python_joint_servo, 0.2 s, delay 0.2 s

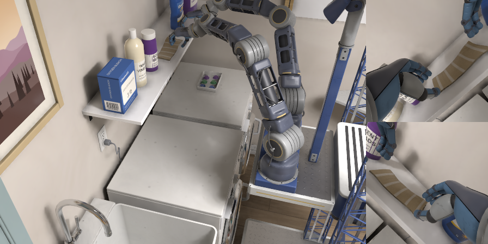R joints 77 40 62 74 10 42 -46, 743 -425 555, 31 20 -93, 93 11 34, 32, tips 12 17 105, 18 61 105, 4 62 105, -11 62 102. L joints -32 29 17 73 119 -41 -102, 744 -275 555, 32 -18 -93, -94 4 -34, 32, tips 12 -17 104, 18 -61 105, 3 -62 105, -11 -62 102. Torso joints 733. Camera 259 1223 1377, 23 -73 -64, -96 -29 -1
right.servo_j([1.341, 0.694, 1.080, 1.296, 0.178, 0.739, -0.797])
right.gripper.move(0.032)
right.move_thumb(0.012, 0.017, 0.105)
right.move_index(0.018, 0.061, 0.105)
right.move_middle(0.004, 0.062, 0.105)
right.move_ring(-0.011, 0.062, 0.102)
left.servo_j([-0.566, 0.509, 0.301, 1.282, 2.076, -0.711, -1.778])
left.gripper.move(0.032)
left.move_thumb(0.012, -0.017, 0.104)
left.move_index(0.018, -0.061, 0.105)
left.move_middle(0.003, -0.062, 0.105)
left.move_ring(-0.011, -0.062, 0.102)
torso.move(0.733)

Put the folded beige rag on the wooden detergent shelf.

right.servo_j([1.585, 0.634, 1.227, 1.445, 0.273, 0.735, -0.903])
left.servo_j([-0.621, 0.357, 0.288, 1.475, 1.994, -0.722, -1.634])
left.move_thumb(0.013, -0.017, 0.104)
left.move_index(0.017, -0.061, 0.105)
